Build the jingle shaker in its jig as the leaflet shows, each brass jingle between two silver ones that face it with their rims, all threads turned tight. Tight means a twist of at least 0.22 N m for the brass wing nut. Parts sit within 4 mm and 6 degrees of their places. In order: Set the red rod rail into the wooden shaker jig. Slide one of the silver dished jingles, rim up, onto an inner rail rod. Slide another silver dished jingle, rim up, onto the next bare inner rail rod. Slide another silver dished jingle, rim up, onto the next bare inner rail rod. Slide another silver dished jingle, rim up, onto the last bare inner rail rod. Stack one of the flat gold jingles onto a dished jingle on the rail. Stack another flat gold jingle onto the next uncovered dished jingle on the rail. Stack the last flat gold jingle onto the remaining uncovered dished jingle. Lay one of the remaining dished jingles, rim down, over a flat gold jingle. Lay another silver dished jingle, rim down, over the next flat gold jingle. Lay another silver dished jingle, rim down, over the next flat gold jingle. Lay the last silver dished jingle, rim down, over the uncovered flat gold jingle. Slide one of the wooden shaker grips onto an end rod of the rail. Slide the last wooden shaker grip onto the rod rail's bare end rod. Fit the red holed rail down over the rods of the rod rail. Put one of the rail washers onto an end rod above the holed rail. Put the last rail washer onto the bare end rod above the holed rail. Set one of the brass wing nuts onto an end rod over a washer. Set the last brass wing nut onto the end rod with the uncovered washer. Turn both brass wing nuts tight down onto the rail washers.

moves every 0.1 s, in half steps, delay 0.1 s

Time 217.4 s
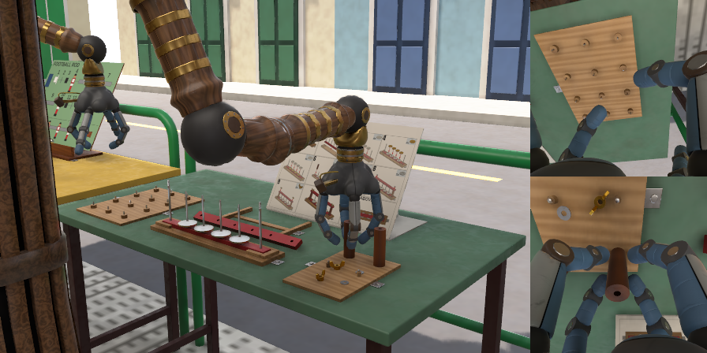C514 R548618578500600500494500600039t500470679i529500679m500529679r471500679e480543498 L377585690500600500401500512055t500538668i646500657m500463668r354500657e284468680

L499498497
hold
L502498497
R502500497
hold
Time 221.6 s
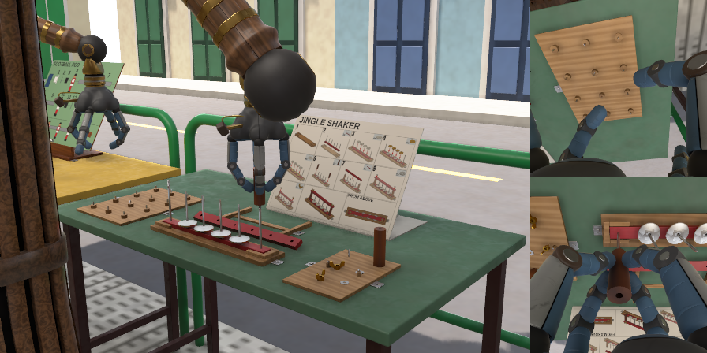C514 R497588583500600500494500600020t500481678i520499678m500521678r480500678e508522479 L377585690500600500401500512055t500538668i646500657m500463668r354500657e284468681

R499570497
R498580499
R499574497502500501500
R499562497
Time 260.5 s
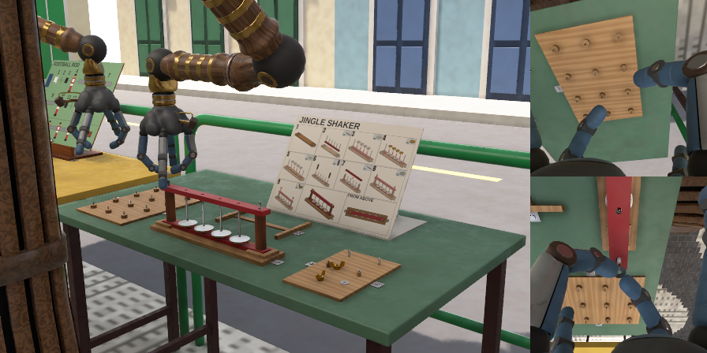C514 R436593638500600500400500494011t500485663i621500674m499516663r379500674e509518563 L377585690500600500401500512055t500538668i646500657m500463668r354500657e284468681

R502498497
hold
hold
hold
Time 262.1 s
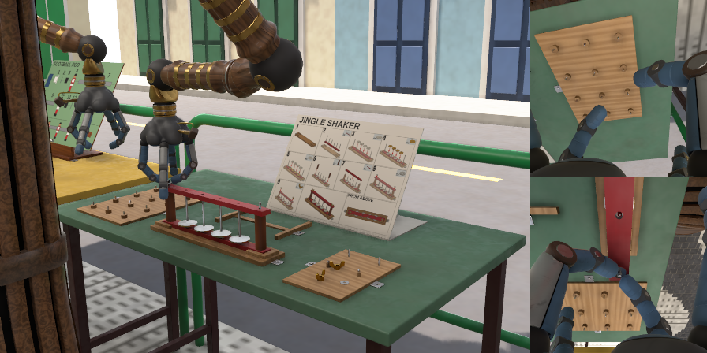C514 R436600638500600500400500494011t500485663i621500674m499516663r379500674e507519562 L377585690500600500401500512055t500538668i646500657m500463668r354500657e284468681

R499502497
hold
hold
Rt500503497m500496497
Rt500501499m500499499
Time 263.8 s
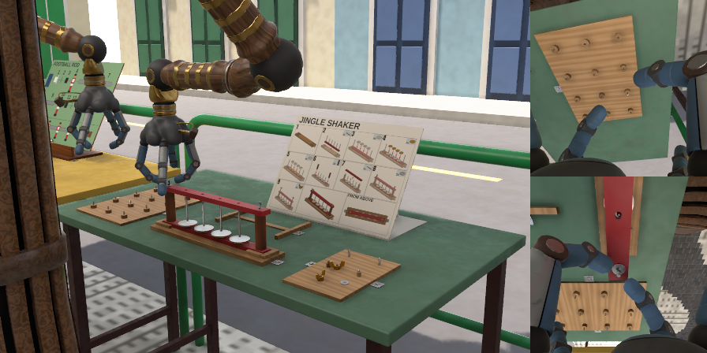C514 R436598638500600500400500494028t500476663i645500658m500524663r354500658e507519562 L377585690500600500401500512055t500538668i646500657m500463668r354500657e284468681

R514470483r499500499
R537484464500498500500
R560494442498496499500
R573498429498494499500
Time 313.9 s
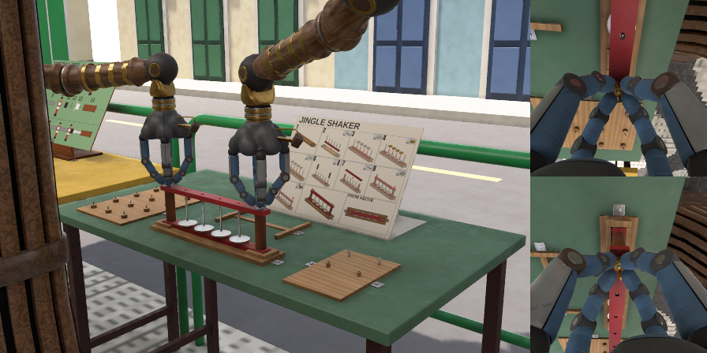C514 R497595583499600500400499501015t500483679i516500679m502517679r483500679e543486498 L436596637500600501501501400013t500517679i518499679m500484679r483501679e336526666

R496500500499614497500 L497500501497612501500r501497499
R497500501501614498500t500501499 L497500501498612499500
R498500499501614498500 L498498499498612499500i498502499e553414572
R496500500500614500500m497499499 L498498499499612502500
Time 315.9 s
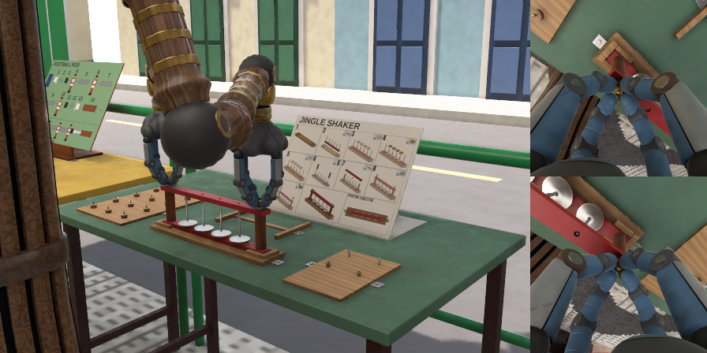C514 R497595583500600500562500421014t500484679i516500679m500517679r483500679e475540482 L436596638501600500575499567013t500517679i517500679m500484679r483500679e405445696

R497498498501526498500 L497498501500594500500e500498500
R498500499500508500500 L498500499500592500500e499498502
L498500499502582501500i497502500e500504500
Re506500506 L498498499502566501500r501500499e500502500
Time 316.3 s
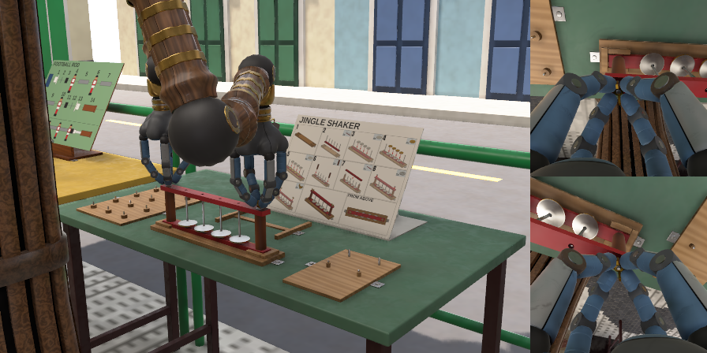C514 R497596583500600500543500410014t500483679i516500679m500517679r483500679e478539481 L436596638500600500600500502013t500517679i517500679m500484679r483500679e405445696

L498498499500540500500
R498498499t500501500 L498500499498516499500i498502499
Rt500501500
Rt500501500
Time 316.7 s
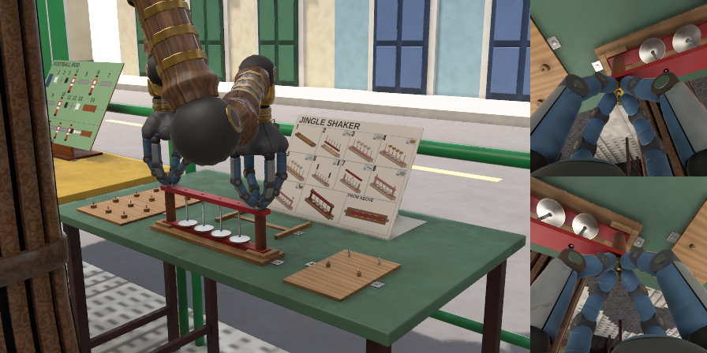C514 R497596583500600500543500410014t500483679i516500679m500517679r483500679e479539481 L436596638500600500595500469013t500517679i516500680m500484679r483500678e405445696

Rt500500499 Li499502499
hold
Lr501499500
R498500496 L498498496
Rt500501500 Li499502499
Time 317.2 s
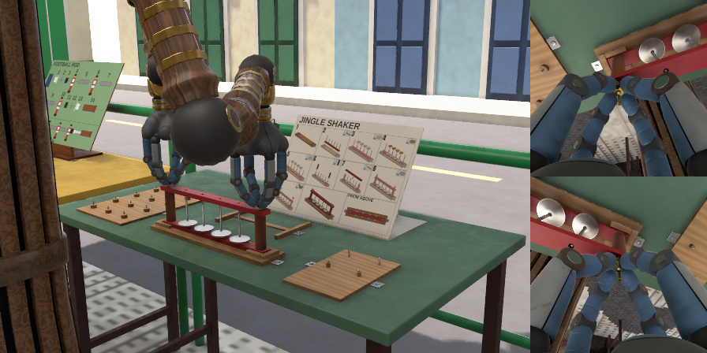C514 R497596583500600500543500410014t500483678i516500679m500517679r483500679e479539481 L436596638500600500595500470013t500517679i516500679m500484679r483500679e405445696

hold
hold
R498486499500490500500t500501500e528488500 L498486499500488500500e474508513
R498474499500476500500e552478497 L498474499500476500500e459508520
R497472501500460500500m498499500e544482500 L496472500500462500500i498501498
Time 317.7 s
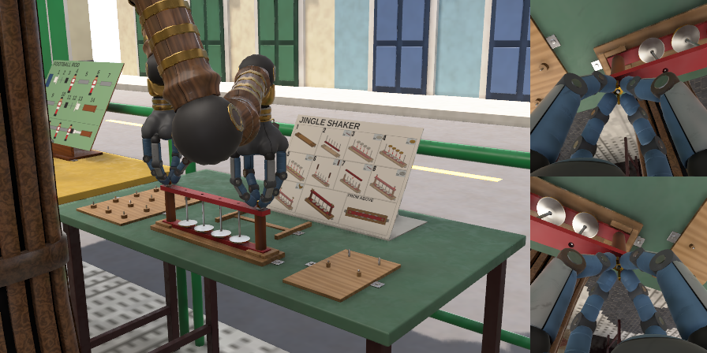C514 R497595583500600500546500411014t500483679i516500679m500516679r483500679e481538480 L436595637500600500596500473013t500517679i517500679m500484679r484499679e403446697

R498478499500446500500m500501500e541482500 L497478498500446500500i499500499r499501500
R498488499500424500500 L498488499500422500500i501499500
R497496501500402500500 L496496500500402500500i502499501
R498498499500392500500t500499500 L496500500500392500500
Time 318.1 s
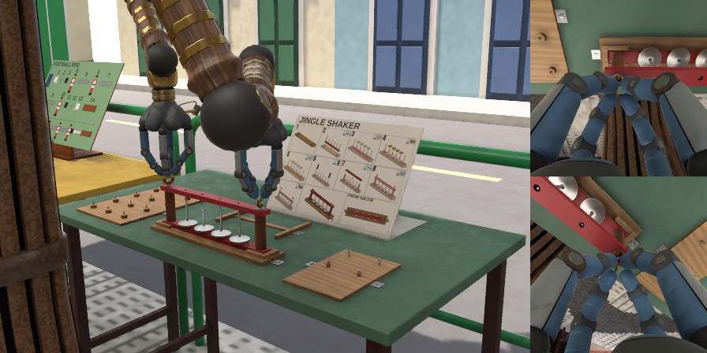C514 R497590583500600500578500438013t500484679i516500679m499516678r483500679e493532479 L436590637500600500599500515013t500517679i515501678m500484679r483500678e392450702

R498498499500390500500 L498500499501390498500
R498498499501390503500 L498500499503390499500
R498498499501390503500 L498500499500390500500
R498498499502390501500 L497500498500390500500
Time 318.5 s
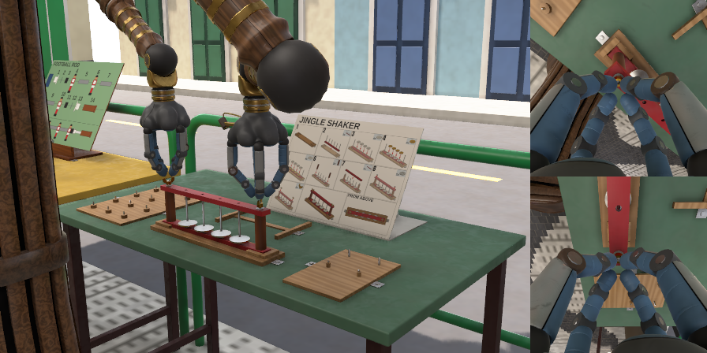C514 R497590583501600500599499516014t500483679i516500679m500517679r483500679e515516480 L436590638500600500556500583013t500517679i517501678m500484679r483500679e375467703

R497498498500390500500e589412537 L497500498500392500500
R497498498499390502500 L498500499501392498500
R498498499499392502500 L498500499503390499500
R498500499499392502500 L498500499502390501500
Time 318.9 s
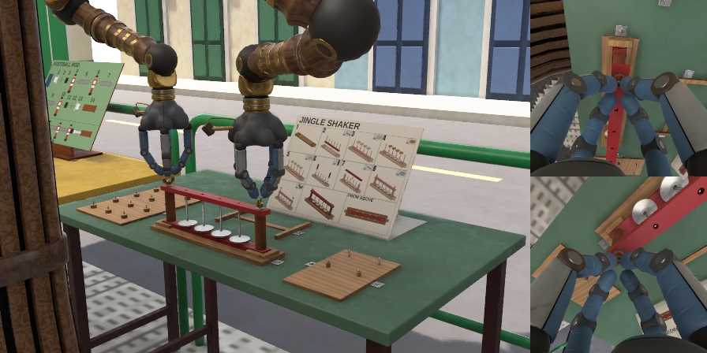C514 R497590583501600500554500584014t500483679i516500679m500517679r483500679e534498488 L436590637500600499476501597013t500517679i517501678m500484679r483500679e358485699

R498498499500390500500 L497500498500390500500
R498498499500390500500e554410567 L497500498501390498500
R498498499499390502500 L497500498503390499500
R498498499499390502500 L498500499500392500500
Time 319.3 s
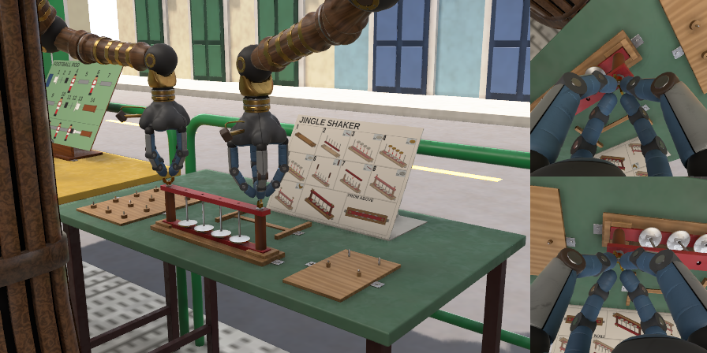C514 R497590583501600500474500597014t500483679i516500679m500517679r483500679e547479501 L436590637500600500412500547013t500517679i517501678m500484679r483500679e345504688

R500498500499390502500e531412582 L498500499500392500500
R498498499499392502500 L498500499502390501500
R498498499500392500500e515416591 L497500498502390501500
R498498499500390500500 L498500499503390499500
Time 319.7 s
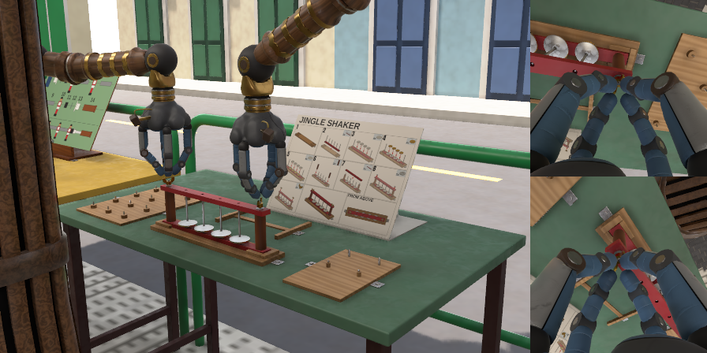C514 R497590583500600500411500545014t500483679i516500679m500517679r483500679e553460519 L436590637500600499406499466013t500517679i517501678m500484679r483500679e337522670

R498498499500390500500 L498500499503392499500
R498498499500396500500 L497500498502398501500
R498496499500402500500e490458561 L497500498502402501500
R498498499498406499500e498482524 L498500499502404501500
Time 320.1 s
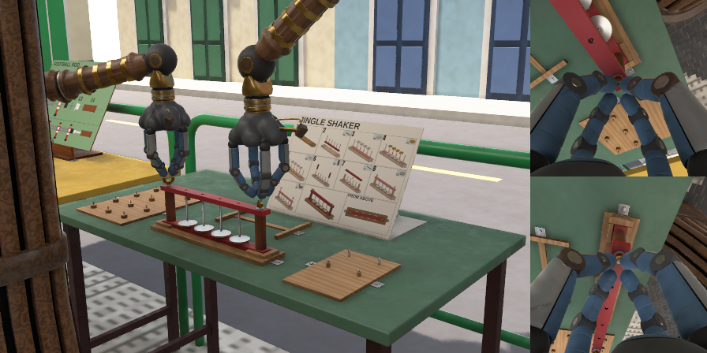C514 R497590583500600501406500465014t500483679i516500679m500517679r483500679e553444539 L435590638500600499461499408013t500517679i517500678m500484679r483500679e333536649

R498500496498406499500e500500504 L499498497502406501500
R499498497500404500500e501498498 L498498496503406499500
R498498499500404500500e499500502 L498498496503404499500
R497500501500406500500e500502500 L497500498500404500500
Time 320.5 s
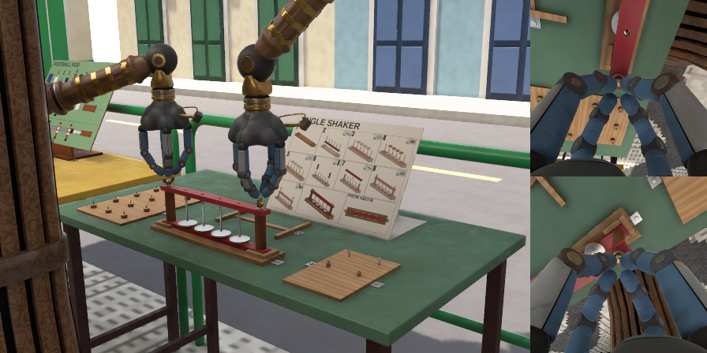C514 R497590583500600500453500412014t500483679i516500679m500517679r483500679e553442542 L436590638500600500532500405013t500517679i517500678m500484679r483500679e334544631

R497498501500406500500e499500502 L498500499500406500500
R498498499500406500500e498500503 L498500499500408500500
R498498499500418500500e499500502 L498500499502420501500e516514456
R498500499500436500500e499502502 L497500501502436501500
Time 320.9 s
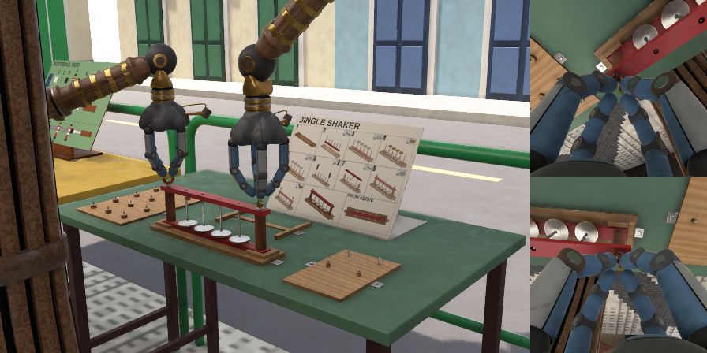C514 R497590583500600500523500403014t500483679i516500679m500517679r483500679e553442542 L436590637500600500587499450013t500517679i517500678m500484679r483500679e336547619

R498508499500462500500e499514497 L498508499500462500500
R497520498500486500500e500524496 L497520498500486500500
R496524500e500532493 L496524500
R497522501500502500500e500528493 L497522501500502500500
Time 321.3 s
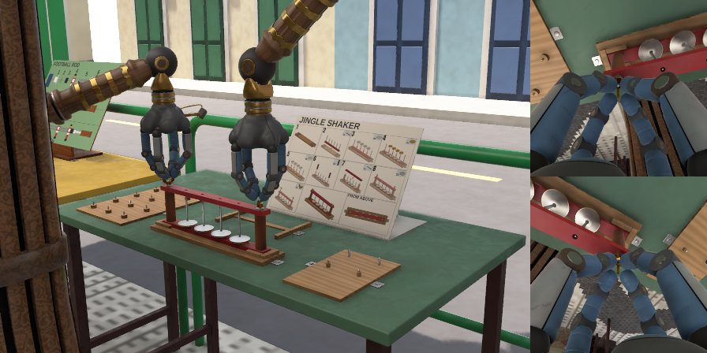C514 R497592582500600500552500415014t500483679i516500679m500517679r483500679e553445541 L436592637500600500598500480013t500517679i517500678m500484679r483500679e337549615

R497512501500520500500e501530478 L498514499500520500500
R498504499500544500500e502536460 L497504498500544500500
R499500497501570498500 L497500498501572498500
R497500498501594498500t500501500 L498498499501594498500e493490537
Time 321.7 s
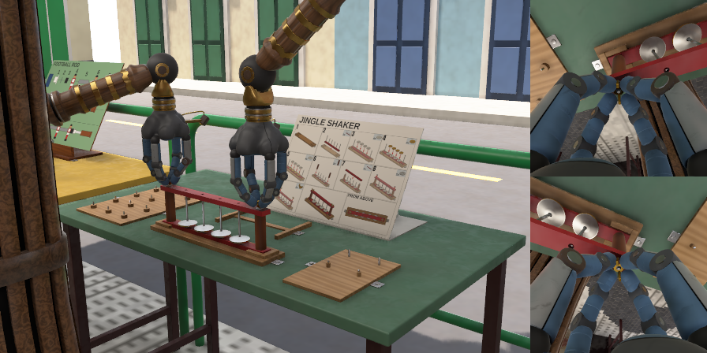C514 R497596583499600500538500407015t500482679i516500679m500517679r483500679e553451535 L436596637499600500594501465013t500517679i517500679m500484679r483501679e336548617

R498500499500606500500 L497500501500606500500i499501500
R498500499500610500500e483584405 L498500499497610501500i498501500r501498500
R498500499501612498500m499499500 L498500499498612499500
R498500499501612498500 L497500501500612500500i498502500
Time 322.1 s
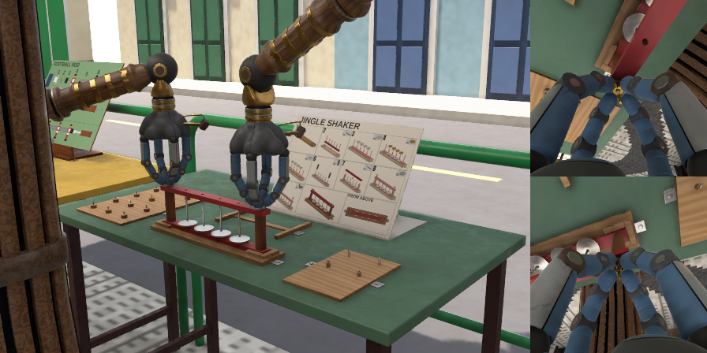C514 R497596583499600500463500407015t500483679i516500679m500517679r483500679e552467516 L436596637500600500543500410013t500517679i518498679m500484679r482501679e334545628

R497500498500610500500t500501499e457590422 L497500501500612500500i498503500r502499500e497462586
R497500498498610499500t500501499 L498500499498612499500
R497500498499612497500 L497500498498610499500i498503499
R497500501501612498500e433592439 L497500501498610499500r502498499
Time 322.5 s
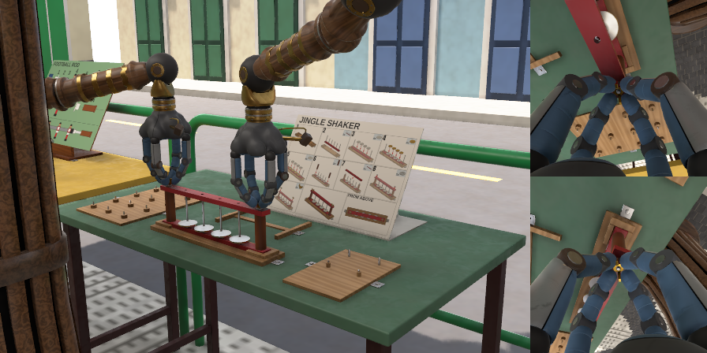C514 R497596583499600500406499466015t500483679i516500679m500517679r483500679e543486497 L436596637500600501460500408013t500517679i517499680m500484679r483500680e333537648

R497500501500612500500t500501500 L497498501498612499500
R497500498500612500500e417590455 L497498501500612500500
R497500498499610497500 L497498501500612500500r502499499
R497500501499610497500t500501500 L498498499497612501500i499503499
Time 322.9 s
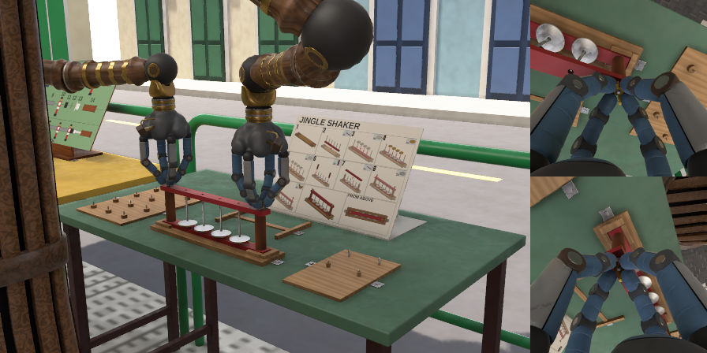C514 R497596582499600500413499549014t500483679i516500679m500517679r483500679e527506484 L436596637500600501405500470013t500517679i516500679m500484679r483500679e337523670

R497500501498612499500m499498500e401584480 L497500498497612501500
R498500499500612500500 L498500499500610500500i500502499
R497500498499612497500m498498499 L497498501500610500500r502499498
R497500498499612497500e395568507 L498498499497612501500
